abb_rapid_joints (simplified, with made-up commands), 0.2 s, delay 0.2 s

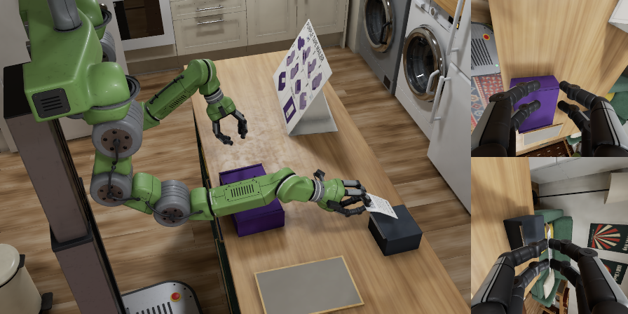R joints 14 -17 57 60 17 -42 6, 686 -311 1042, 88 -16 -44, 43 -8 90, 0, tips 18 -6 142, 18 4 142, -18 5 142, -18 -5 142. L joints -7 -33 64 94 60 -131 -123, 452 120 1033, 30 -26 -92, 95 0 31, 29, tips 19 23 147, 18 -22 146, -18 -22 146, -18 22 147. Torso joints 807. Base. Camera 59 -1167 2112, 22 72 -66, 94 -33 -5
T_ROB_R: MoveAbsJ [13.7,-17.0,57.1,60.2,17.0,-42.4,5.6], v10, fine, tool0;
T_ROB_R: g_MoveTo 0.0;
T_ROB_R: Set_thumb [18.5,-6.1,142.3];
T_ROB_R: Set_index [18.4,3.9,142.1];
T_ROB_R: Set_middle [-18.4,4.9,142.3];
T_ROB_R: Set_ring [-18.4,-5.0,142.5];
T_ROB_L: MoveAbsJ [-6.7,-33.4,63.6,93.6,60.2,-131.5,-122.9], v10, fine, tool0;
T_ROB_L: g_MoveTo 29.0;
T_ROB_L: Set_thumb [18.5,22.6,146.6];
T_ROB_L: Set_index [18.4,-22.4,146.2];
T_ROB_L: Set_middle [-18.4,-22.5,146.2];
T_ROB_L: Set_ring [-18.4,22.1,146.7];
Set_torso [807.2];
Set_base [0.0,0.0,0.0];

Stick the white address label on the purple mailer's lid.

T_ROB_R: MoveAbsJ [4.0,-32.7,61.3,72.5,1.3,-43.4,23.5], v400, fine, tool0;
T_ROB_R: Set_thumb [18.4,13.3,129.9];
T_ROB_R: Set_index [18.4,-27.3,119.7];
T_ROB_R: Set_middle [-18.4,-25.8,120.8];
T_ROB_R: Set_ring [-18.4,26.4,120.1];
T_ROB_L: MoveAbsJ [-10.2,-28.6,67.6,83.5,63.1,-136.2,-116.0], v300, fine, tool0;
T_ROB_L: g_MoveTo 20.5;
T_ROB_L: Set_thumb [18.5,17.3,145.4];
T_ROB_L: Set_index [18.4,-16.2,145.0];
T_ROB_L: Set_middle [-18.4,-16.2,145.1];
T_ROB_L: Set_ring [-18.4,15.0,145.3];
Set_base [0.1,0.1,0.0];
